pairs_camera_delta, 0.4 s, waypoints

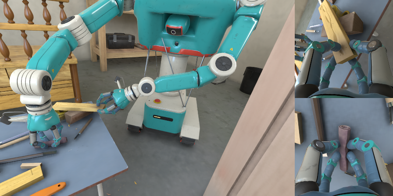R -322 146 492, -9 88 47, 40 -40 83, 19, tips 0 -16 123, 16 0 122, 0 16 122, -16 0 122. L -194 40 625, -90 41 15, -7 -48 88, 32, tips 0 23 123, 16 0 120, 0 -23 122, -17 0 121. Camera 669, 9 -88 -47

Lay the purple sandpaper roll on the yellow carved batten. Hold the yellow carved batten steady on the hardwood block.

R: position x=+3 y=-32 z=-15 rotation rx=-0.3 ry=+0.8 rz=+0.2 grip=-15 thumb thumb_x=+0 thumb_y=+9 thumb_z=-4 index index_x=-13 index_y=+0 index_z=-6 middle middle_x=+0 middle_y=-11 middle_z=-6 ring ring_x=+12 ring_y=+0 ring_z=-6 | L: position x=+0 y=+0 z=+0 rotation rx=-0.1 ry=+0.4 rz=+0.2 grip=-15 thumb thumb_x=+0 thumb_y=-8 thumb_z=-3 index index_x=-5 index_y=+0 index_z=-2 middle middle_x=+0 middle_y=+13 middle_z=-5 ring ring_x=+6 ring_y=+0 ring_z=-3
